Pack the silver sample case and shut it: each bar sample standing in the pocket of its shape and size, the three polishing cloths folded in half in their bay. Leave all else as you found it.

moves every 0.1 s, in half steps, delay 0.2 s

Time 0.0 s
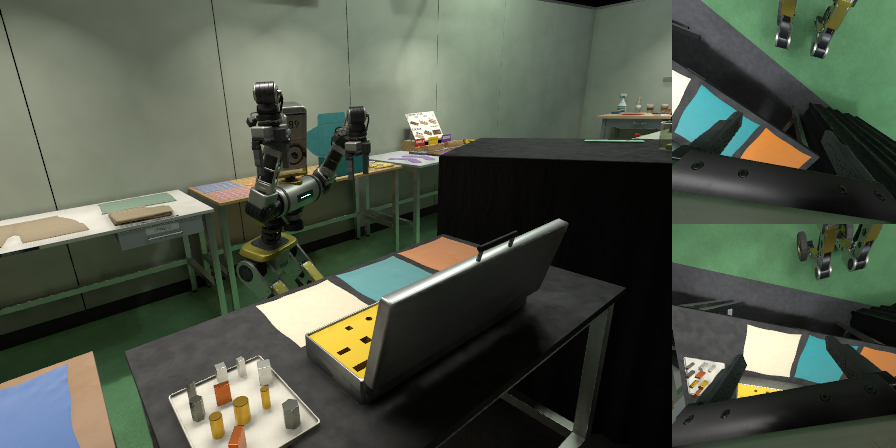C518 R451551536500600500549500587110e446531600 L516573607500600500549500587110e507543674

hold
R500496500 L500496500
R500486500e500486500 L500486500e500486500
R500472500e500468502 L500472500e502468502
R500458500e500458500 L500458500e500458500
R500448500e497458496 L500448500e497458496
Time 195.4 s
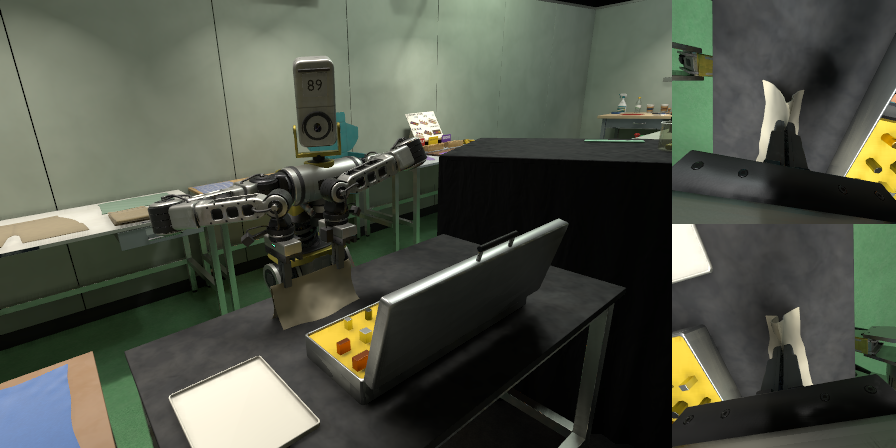C518 R462613476500600500441500581002e391567485 L495613501500600500559500419002e552544543

R529446508496498498500 L529446510496500498500
R535450510496498498500 L535450512497500496500
R545456513496500498500 L544456515497500496500
R557464515494500497500e554476466 L557464515497500496500
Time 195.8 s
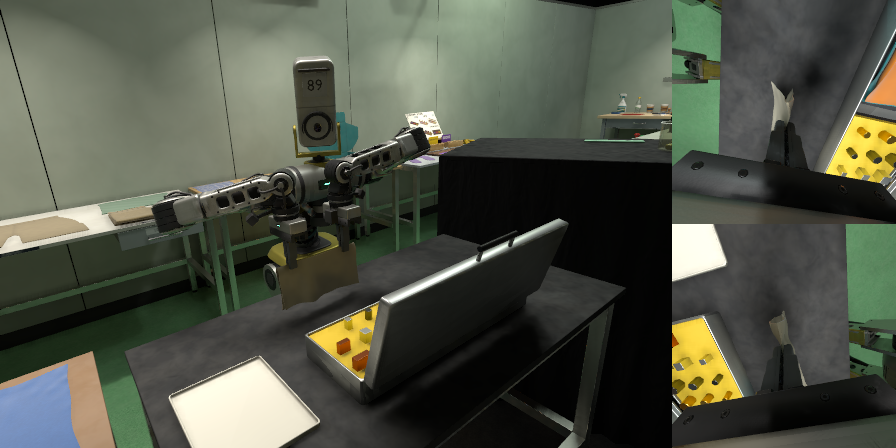C518 R467601478502600497441503580002e396565481 L500601502501600497559497419002e556537548

R569478514495500495500e569480466 L569476516497498496500
R575488515495500495500e577486467 L576488517495498495500
R578496518497500496500e578486471 L581496516495500495500
R581498516495500495500 L583498516497500496500
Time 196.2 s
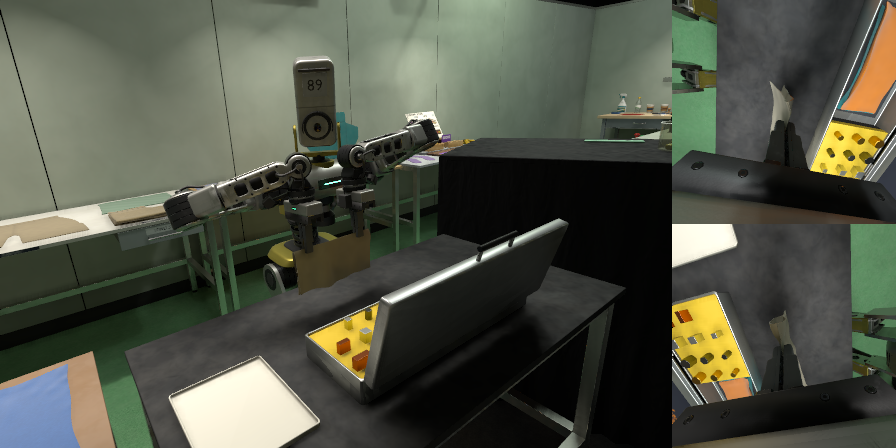C518 R479593481504600494441508580002e409561473 L512593506504600494559493420002e565533555

R581498516495500495500 L582498518497500496500e552500551
R581498516495500495500 L580498518495500495500e548500552
R581500516495500495500 L580498518495500495500e546504554
R581500516495500495500 L581500516497500496500e542508553
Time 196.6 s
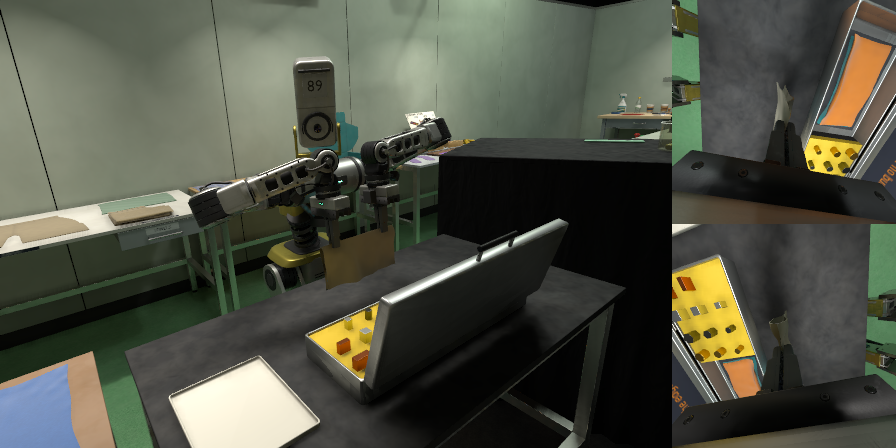C518 R496592485507599491441512580002e426558468 L529593509507599490559488420002e577533565

R579498514495500495500 L581498516497498496500e538508553
R579498512493500495500 L581498514495498495500e536510555
R580498504493498495500 L582498506495500495500e530512548
R579500494493498495500 L581500496495500493500
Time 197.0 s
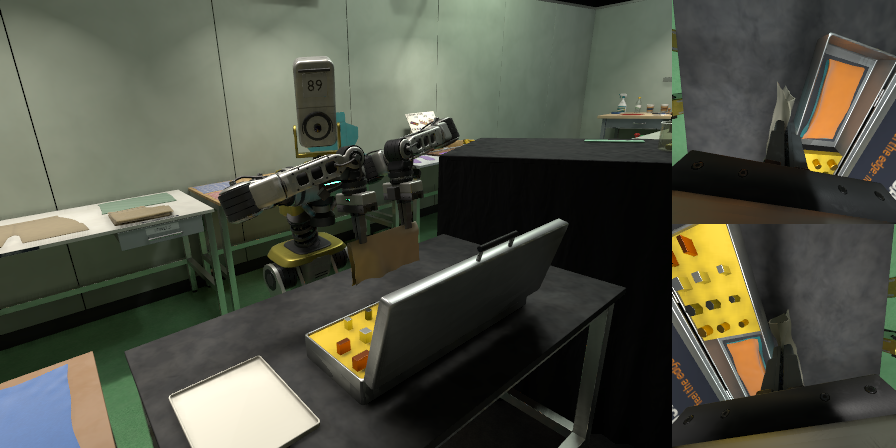C518 R513592488510599487441516579002e444555467 L547592513510599487559483421002e586534577

R573502477491500493500 L573502479493500491500
R565504462489500491500 L565502464489500491500
R559504449489500491500 L558502453487500490500
R553504444489500491500 L553502448487500490500
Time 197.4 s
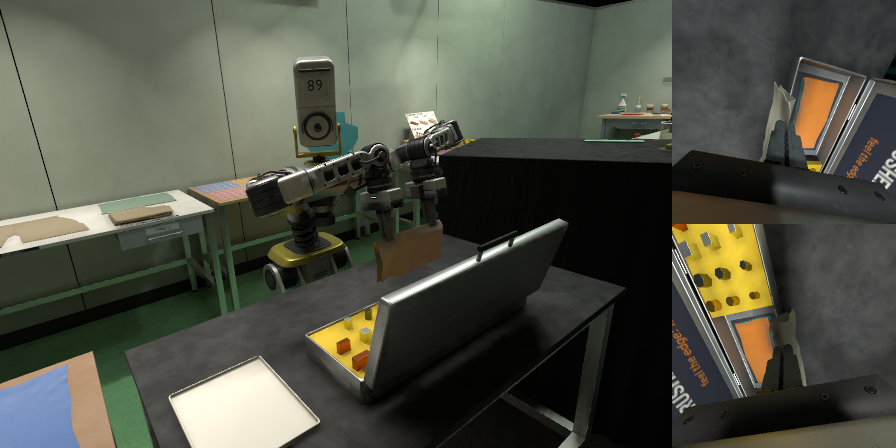C518 R530592487513597482442523578002e458554469 L564592512514597482558477422002e591537585

R549504442487500490500 L549502444489500491500e496506483
R548504439487500490500 L549504442489500493500e492504479
R548504437487500490500 L549504442489500493500
R550506440487500490500 L549504444487500490500
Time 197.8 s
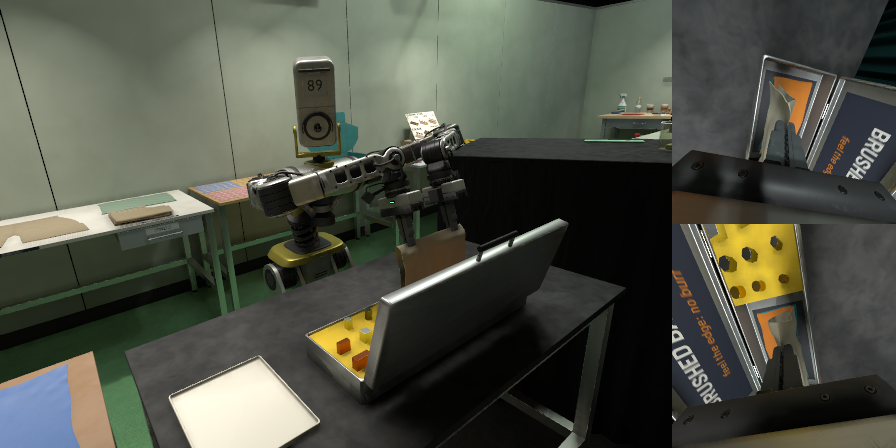C518 R542592477520595474443532576002e464555471 L576593501520594474556467424002e591540583

R547510441487500492500 L547508445487500490500
R543516445489500493500 L542514449489500493500
R532520455491500493500 L533520460493500495500
R522522466 L522520470495500495500
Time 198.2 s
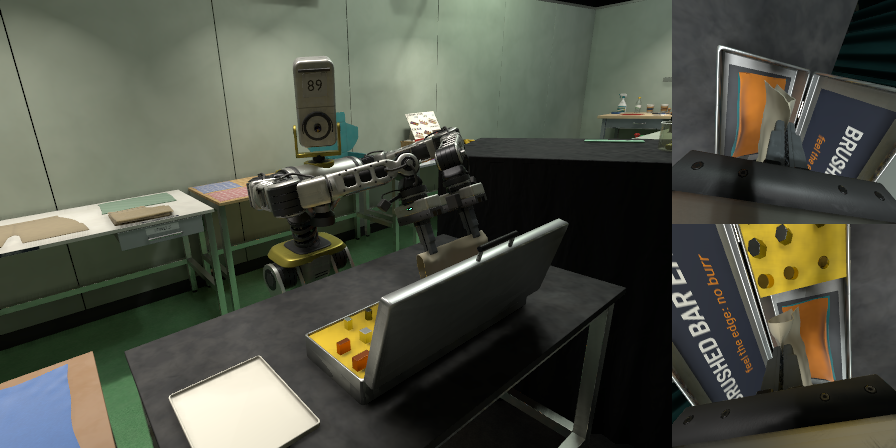C518 R553594464525591466446542573002e469556472 L587594489526590466554457427002e590543578

R515526474496500498500 L515522478
R515528478496500498500e506506503 L515526480496500498500
R513528479496500498500e504508500 L514530482496500498500e497512490
R513526479496500498500 L512526481496500498500e497508492
